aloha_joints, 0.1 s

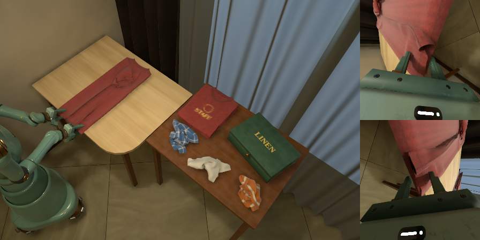R joints -2 -4 -23 84 127 39 127, 458 -95 -7, 81 -1 -59, 59 0 81, 48. L joints 19 18 -65 84 -16 -65 12, 459 87 -5, 81 0 -59, -59 -1 -81, 48. Torso joints 408. Base. Camera 146 -1187 1615, 41 34 -84, 66 -75 2
[0.339, 0.314, -1.132, 1.463, -0.281, -1.139, 0.205, 0.44, -0.043, -0.065, -0.409, 1.468, 2.209, 0.686, 2.215, 0.43, 0.408, 0.000, 0.000, 0.000]

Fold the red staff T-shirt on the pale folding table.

[0.330, 0.320, -1.127, 1.494, -0.275, -1.163, 0.195, 0.31, -0.053, -0.059, -0.416, 1.498, 2.220, 0.708, 2.193, 0.31, 0.408, 0.000, 0.000, 0.000]
